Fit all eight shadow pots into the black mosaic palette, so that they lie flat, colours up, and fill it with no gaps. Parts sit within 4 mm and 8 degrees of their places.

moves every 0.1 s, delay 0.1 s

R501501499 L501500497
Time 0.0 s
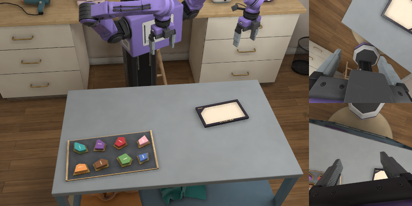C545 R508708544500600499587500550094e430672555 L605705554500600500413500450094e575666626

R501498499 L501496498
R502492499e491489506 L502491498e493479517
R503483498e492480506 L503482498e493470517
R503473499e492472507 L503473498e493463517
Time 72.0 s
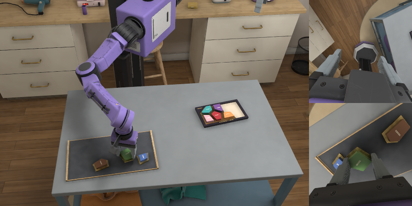C545 R472755432500600500401500516052e432711501 L630684599500600500449500414094e569646647

R561499526501464500500
R564501527501462500500
R565502528501461500500
R565502528501461499500
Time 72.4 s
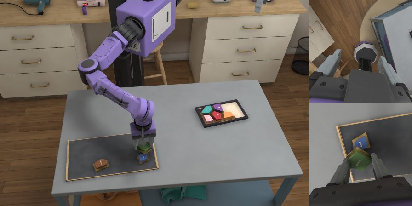C545 R490753441499600500403499476052e435706499 L630684599500600500449500414094e569646647

R564502529501462499500
R564502528501462499500
R563502528500462499500
R563501528501462499500
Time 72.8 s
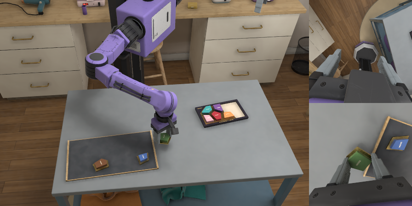C545 R510753452499600500422499437052e444696496 L630684599500600500449500414094e569645647

R562501529501462499500
R562501529501462499500
R561501529500462499500
R561501529500462499500
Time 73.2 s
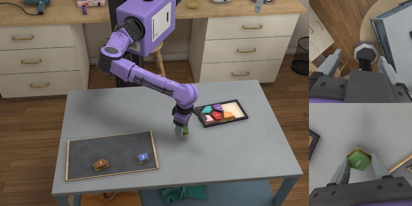C545 R531754462499600500457500410052e458687494 L630684599500600500449500414094e569645647

R561500528500462499500
R562500528500462499500
R563500527500462499500
R563500528500462499500
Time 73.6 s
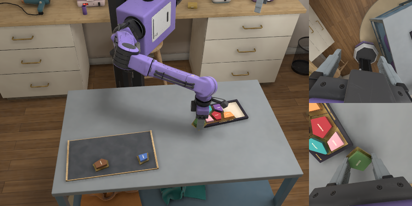C545 R551754472499600500500500400052e475683495 L630684599501600500449500414094e569645647

R563501527500462500500
R563501527500462500500
R563501527500462499500
R564501527500462499500
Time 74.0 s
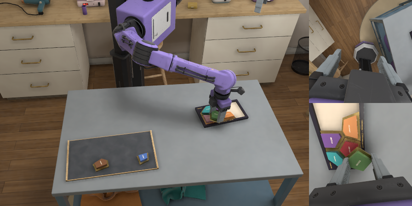C545 R571754483499600500543501410052e494683499 L630684599501600500449500414094e569645647

R563502526500462499500
R562504525500464499500
R553507520500470499500
R541509514499478499500
